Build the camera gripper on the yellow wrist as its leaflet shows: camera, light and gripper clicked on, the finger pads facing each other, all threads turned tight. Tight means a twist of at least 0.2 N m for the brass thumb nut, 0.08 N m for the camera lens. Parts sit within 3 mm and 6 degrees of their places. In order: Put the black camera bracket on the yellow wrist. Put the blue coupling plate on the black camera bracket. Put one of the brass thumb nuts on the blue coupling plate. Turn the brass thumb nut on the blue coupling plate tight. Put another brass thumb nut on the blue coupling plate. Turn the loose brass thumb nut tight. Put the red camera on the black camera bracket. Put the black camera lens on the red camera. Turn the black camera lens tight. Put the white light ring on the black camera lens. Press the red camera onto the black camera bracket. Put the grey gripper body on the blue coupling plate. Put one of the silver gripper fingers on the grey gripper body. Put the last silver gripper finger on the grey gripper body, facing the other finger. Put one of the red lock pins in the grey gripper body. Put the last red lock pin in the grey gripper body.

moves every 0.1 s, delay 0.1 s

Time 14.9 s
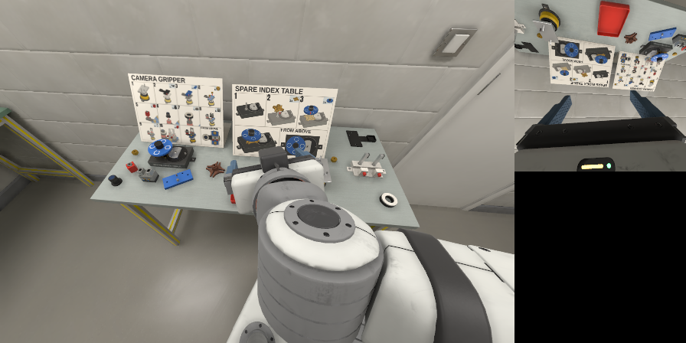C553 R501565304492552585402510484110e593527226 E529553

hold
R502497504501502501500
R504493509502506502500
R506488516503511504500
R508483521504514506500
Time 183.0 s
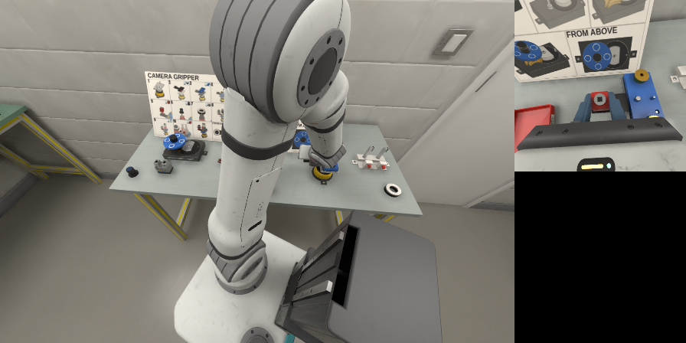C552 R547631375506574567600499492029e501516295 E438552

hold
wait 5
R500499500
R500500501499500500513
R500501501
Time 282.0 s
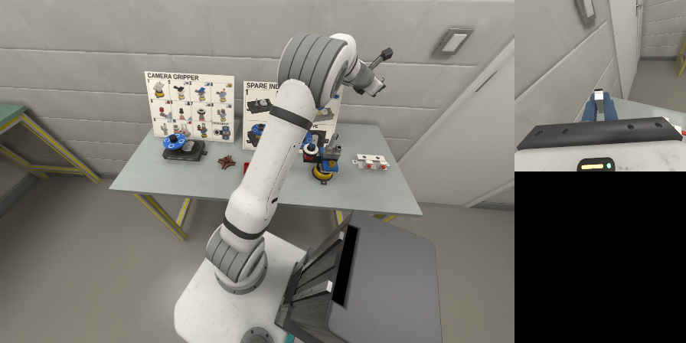C552 R614586428580541545541519411011e519534329 E438552

R467469531500481494500
R465474529500481495500
R463479527499481495500
R462482525498481494500
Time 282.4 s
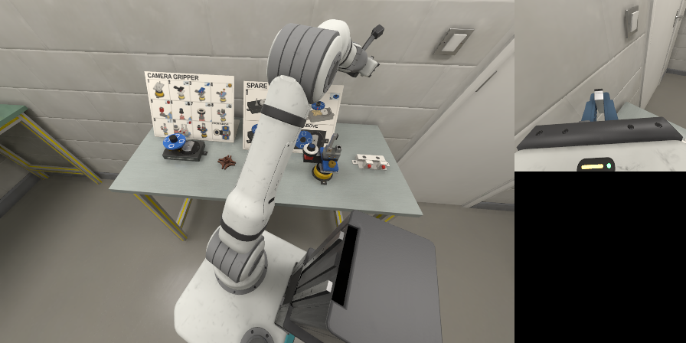C552 R601573441568534565564515425011e514531327 E438552

R460486523498481494500
R459489522498481495500
R458491519497481495500
R457493517497481495500
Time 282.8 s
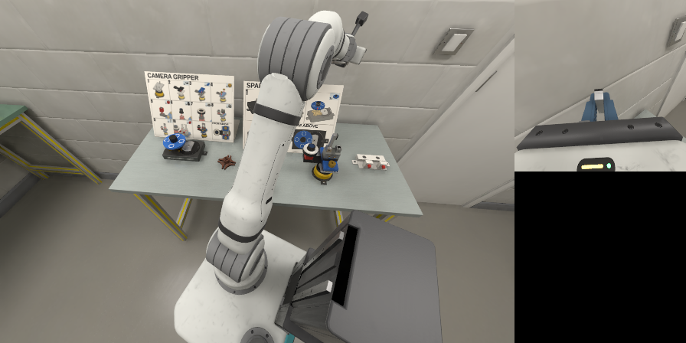C552 R584566451551531580583506444011e510529325 E438552

R455495515497481495500
R454498513497481495500
R455500510496481495500
R454501508496481495500
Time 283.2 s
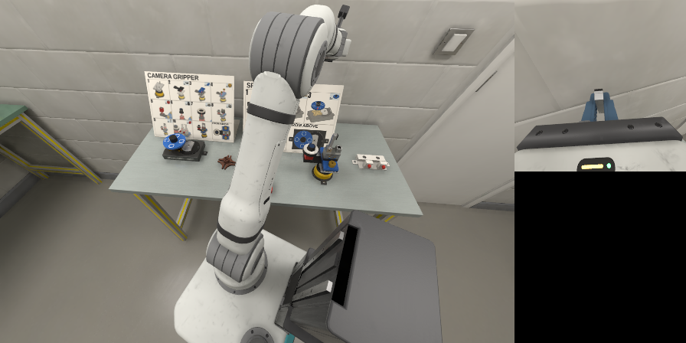C552 R568564457533531589594499465011e507527324 E438552

R454503506496481495500
R454504504496481495500
R454505501496481495500
R453506499496482496500
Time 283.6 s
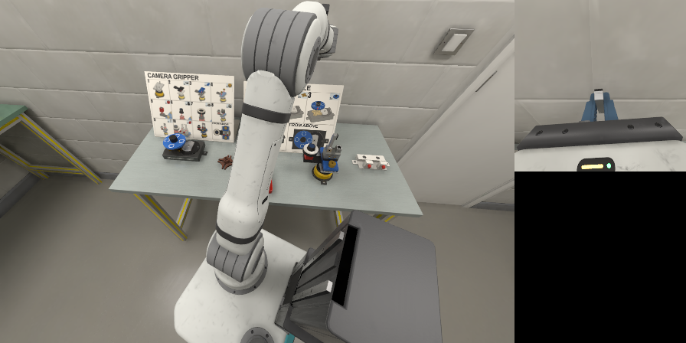C552 R547565460508535593599489495011e504526323 E438552

R454507496496482496500
R454508494496481496500
R455508492496481496500
R456508490497481496500
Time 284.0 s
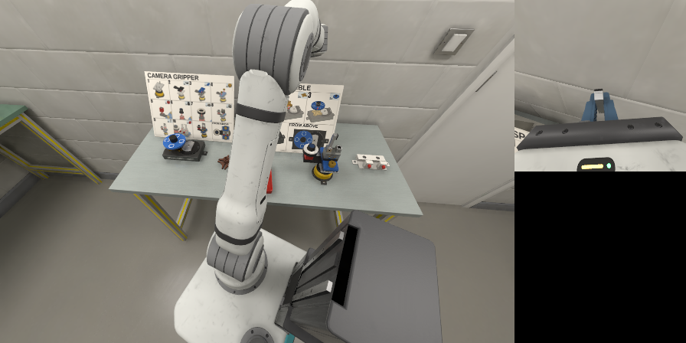C552 R527568458487541590596483522011e502525322 E438552

R456508487497480496500
R457509485496480496500
R458509483496481497500
R459509481496481497500
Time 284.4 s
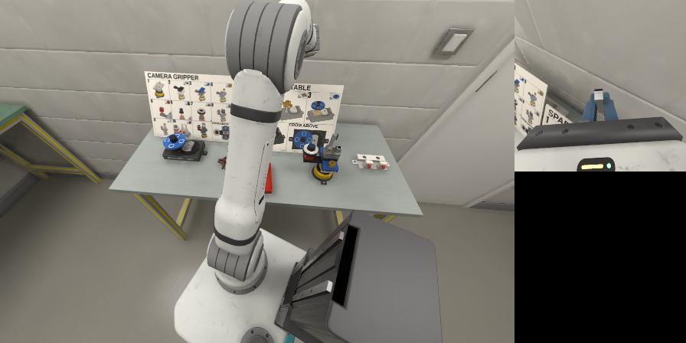C552 R509572453465546581585478548011e499524321 E438552

R460508478496481497500
R462507476496481497500
R463507474496481497500
R465508473496481498500
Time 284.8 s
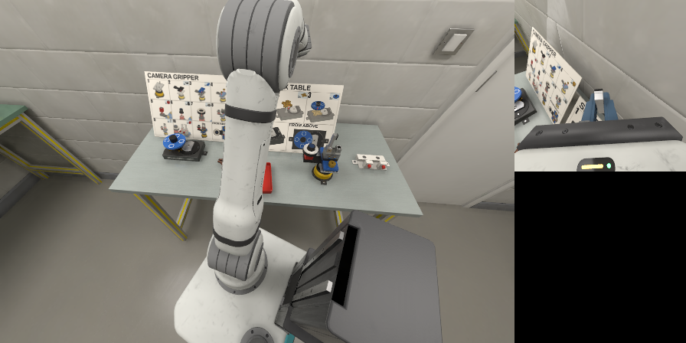C552 R494575445450552569570478568011e497523319 E438552

R466507471496480498500
R468507470496480498500
R470506468496481499500
R472506466495481499500
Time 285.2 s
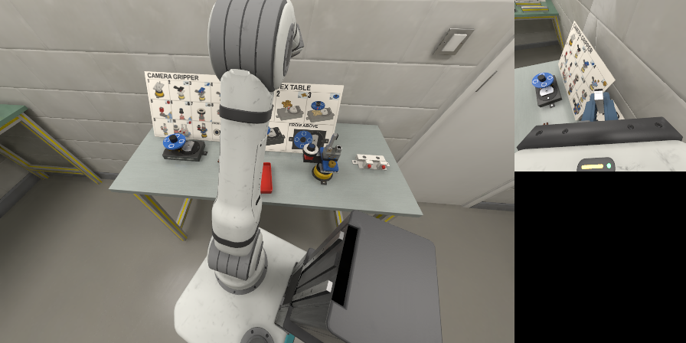C552 R478579432434558547545480587011e495522318 E438552

R473507464495481499500
R476510464494481500500
R480518466492484501500
R485526469490488502500
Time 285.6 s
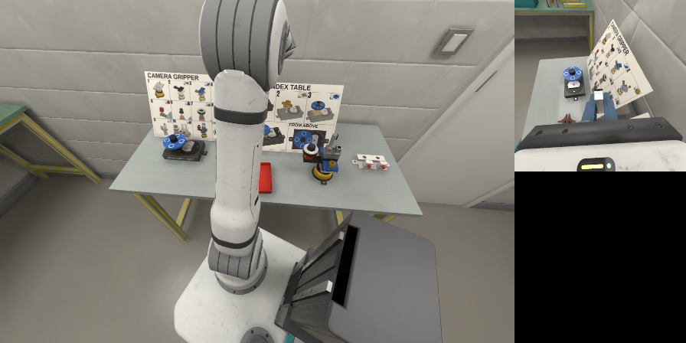C552 R467582417425561524520486597011e492521317 E438552

R491527478491493502500
R496522487493497502500
R499513494496499501500
R500505498498500500500
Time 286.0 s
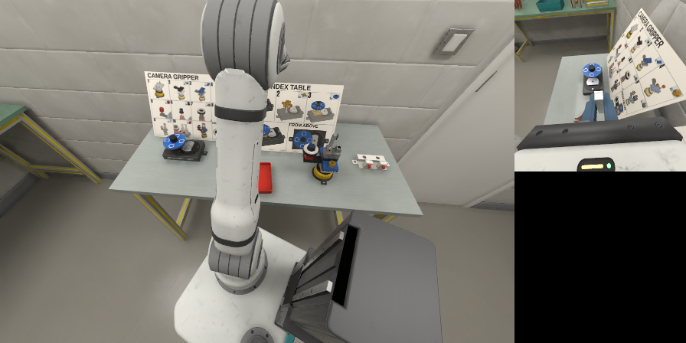C552 R463591408422562508508497600011e492522319 E438552

hold
R500499500
hold
B497500500
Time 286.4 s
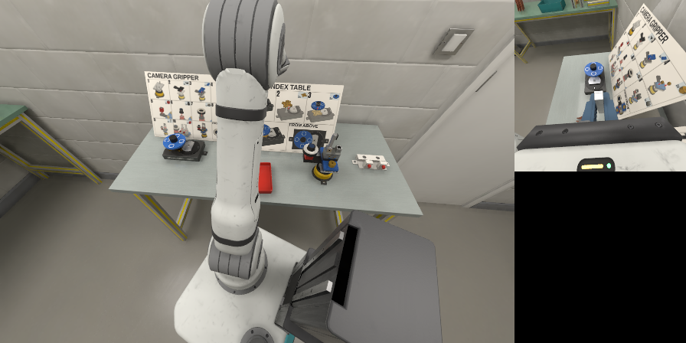C552 R462594407421562506508500600011e492523320 E438552

B492500500
B486500500
B480500500
B474500500
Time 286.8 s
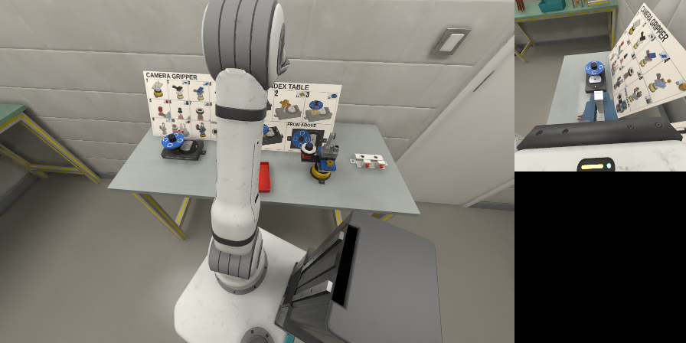C552 R462594407421562506508500600011e493523320 E438552

B468500500
B463500500
B458500500
B454500500
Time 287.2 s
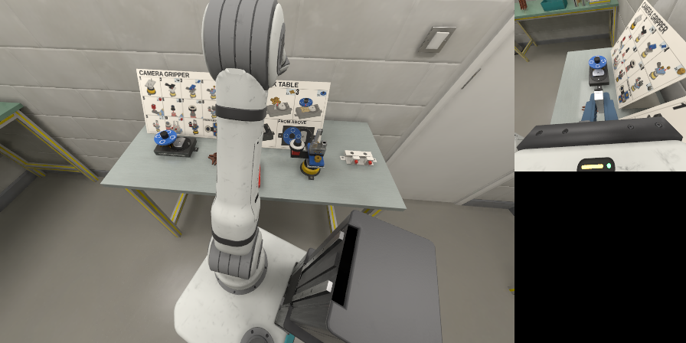C552 R462594407421562506508500600011e493523320 E438552

B450500500
B446500500
B444500500
B442500500
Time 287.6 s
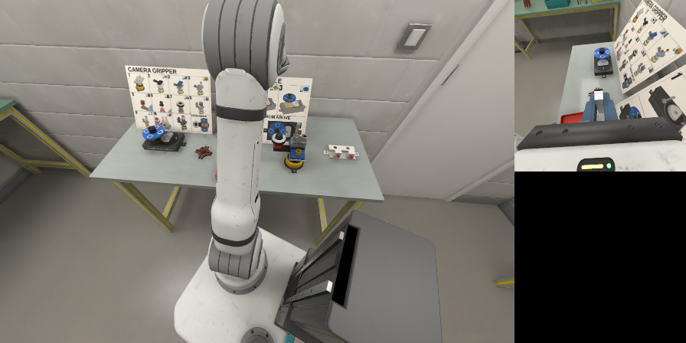C552 R462594407421562506508500600011e493523319 E438552

B441500501
B440500501
B440500501
R500500500 B441500501
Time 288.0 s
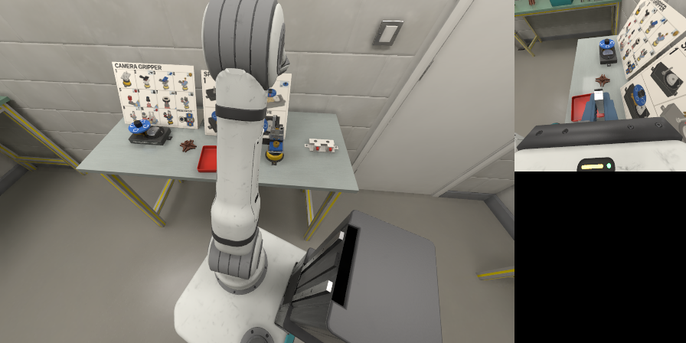C552 R462594407421562506508500600011e492523320 E438552

B442500501
B444500501
B447500501
B450500501
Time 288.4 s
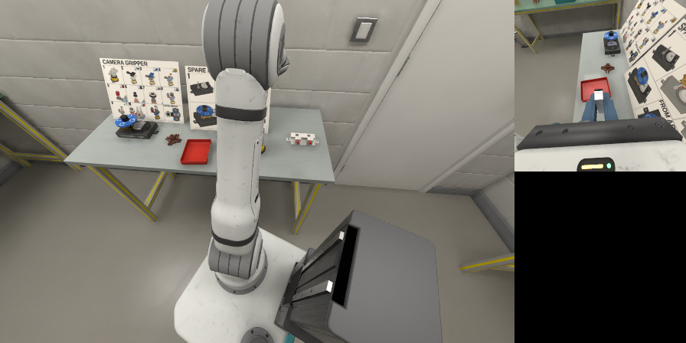C552 R462594407421561506508500600011e492523320 E438552

B454500501
B458500501
B463500501
B468500501
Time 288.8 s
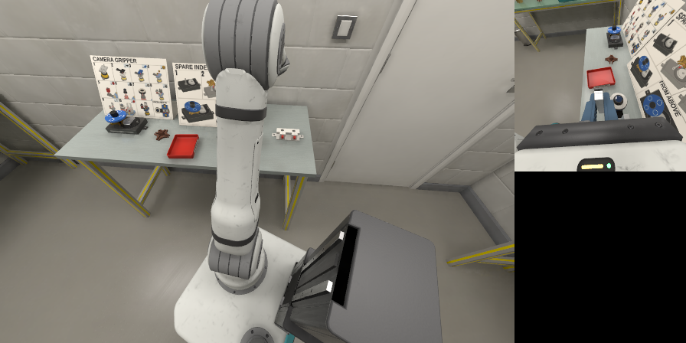C552 R462594407421561506508500600011e492523320 E438552

B473500501
B479500501
B486500501
B492500501
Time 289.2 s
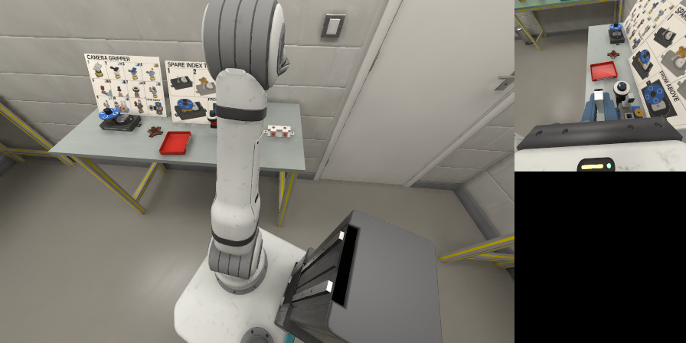C552 R462594407421561507508500600011e492523320 E438552

hold
hold
hold
hold
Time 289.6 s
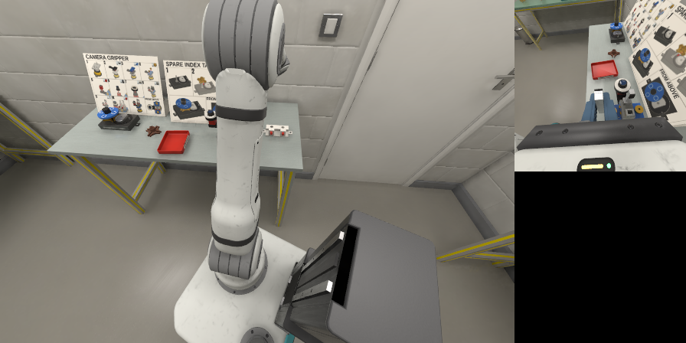C552 R462594407421562506508500600011e492523320 E438552

hold
R500503508 B500500500
R501506518
R501511529
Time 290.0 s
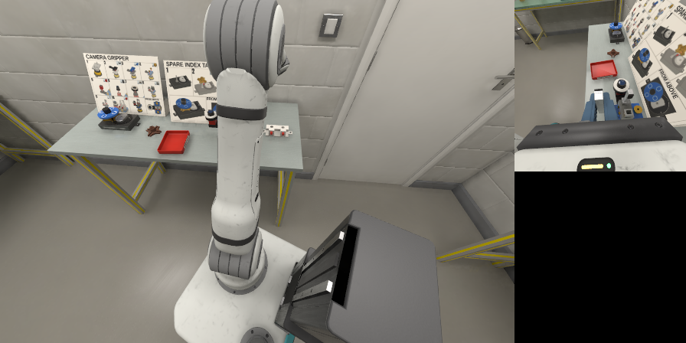C552 R462594409421562506508500600011e493523321 E438552

R500514535500501500500
R500517535
R500519531
R500518519
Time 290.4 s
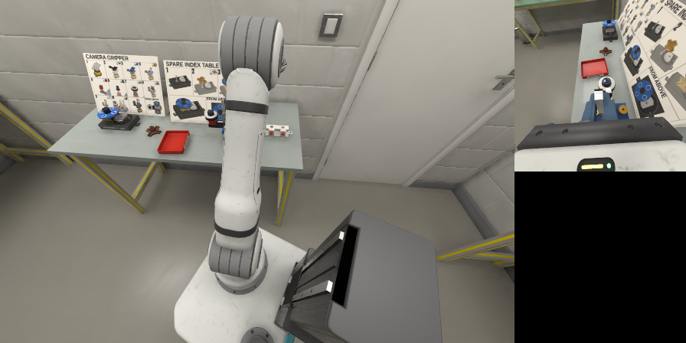C552 R462600423422562506508500600011e494530333 E438552

R500516507
R501509501
R501503500
hold
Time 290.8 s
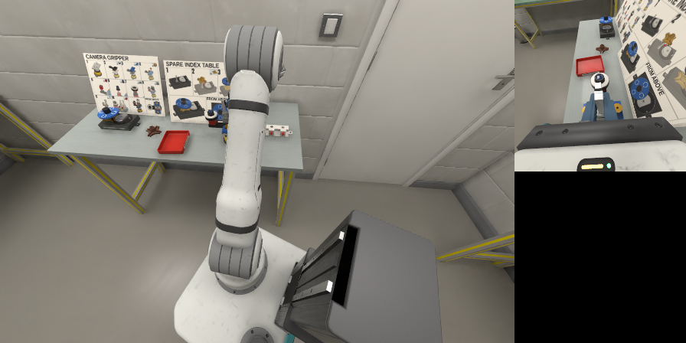C552 R462606426421562507509500600011e495534339 E438552

hold
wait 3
R499502499500500497500
R498505499500500494500
R498506499500500493500
